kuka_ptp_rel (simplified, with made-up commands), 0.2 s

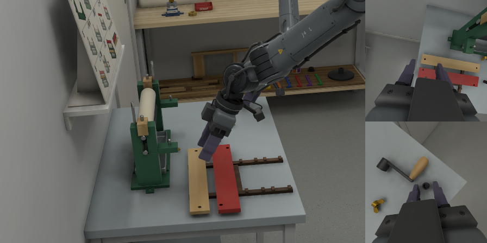R joints -36 28 -57 78 55 -28 69, 19 -289 786, 38 -32 -87, -64 -77 0, 36. L joints -59 45 -9 123 8 -35 41, 192 338 956, 47 0 -88, 1 -100 0, 54. Torso joints 674. Base. Camera 195 1562 1648, 3 -89 -45, -100 1 -9

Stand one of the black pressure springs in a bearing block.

R: GRIP(0.2)
